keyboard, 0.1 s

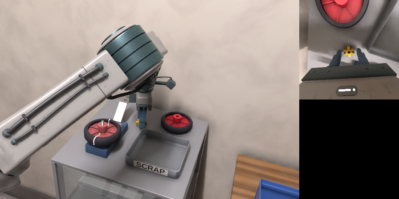R 10 568 818, 0 100 0, 10 0 -100, 46. Camera 1475, 3 51 86, 100 -7 0

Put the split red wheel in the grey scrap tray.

> a2 r22 s2 q1
